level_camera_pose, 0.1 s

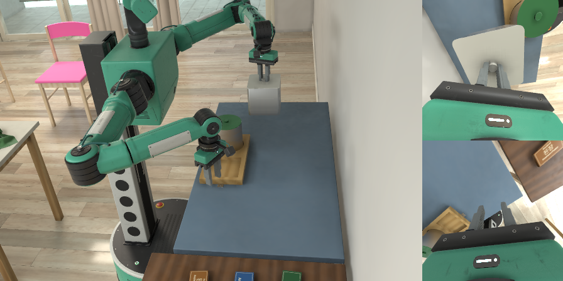R -76 889 1165, 0 100 0, -60 0 -80, 37. L 148 816 1728, 1 100 0, -86 1 52, 18. Base. Camera 1131, -5 54 84, 100 9 0
R481722541500600500440500420037 L537704682501600500414501552018 B500500500

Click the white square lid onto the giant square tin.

L527700672501600500415501552000
